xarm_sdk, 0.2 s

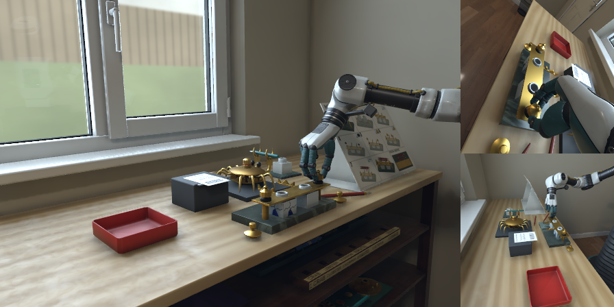R 464 -470 87, 0 -1 -100, 68 73 0, 18, tips 14 31 123, 24 64 125, 6 64 124, -10 41 57, -22 42 51. Base. Camera 384 495 317, 32 -93 -18, -95 -32 -2
arm.set_servo_cartesian([464.5, -469.5, 87.3, -179.8, 0.3, 136.8])
arm.set_gripper_position(159)
arm.move_thumb(14.3, 30.9, 123.5)
arm.move_index(24.1, 64.1, 125.3)
arm.move_middle(6.3, 63.8, 124.3)
arm.move_ring(-9.8, 41.3, 56.6)
arm.move_little(-21.8, 41.5, 51.3)
base.move(0.0, 0.0, 0.0)

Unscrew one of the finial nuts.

arm.set_servo_cartesian([463.8, -468.7, 87.1, -179.8, 0.2, 159.8])
arm.set_gripper_position(151)
arm.move_thumb(14.3, 30.0, 123.5)
arm.move_index(24.1, 65.1, 125.3)
arm.move_middle(6.3, 64.8, 124.3)
arm.move_ring(-9.9, 40.8, 56.9)
arm.move_little(-21.8, 40.5, 52.3)
base.move(-0.2, -0.1, 0.0)
